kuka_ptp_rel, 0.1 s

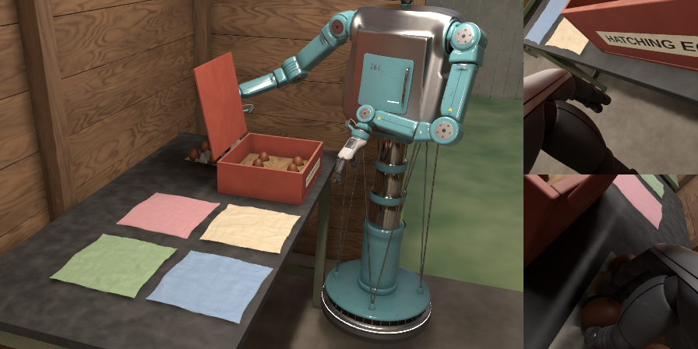R joints -1 47 12 59 85 -54 -68, 354 -567 847, 0 0 -100, 94 34 0, 37, tips 15 19 124, 21 71 125, 4 72 125. L joints 23 9 -82 103 -9 -92 81, 270 -30 863, -10 0 -99, -99 0 10, 96, tips 15 12 123, 21 -106 124, 4 -106 125. Torso joints 445. Base. Camera 1791 937 1618, -68 -62 -39, -68 74 1

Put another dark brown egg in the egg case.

R: PTP_REL {A1 -0.16, A2 0.09, A3 0.07, A4 0.27, A5 -0.01, A6 -0.03, A7 0.22}
R: GRIP(22.5)
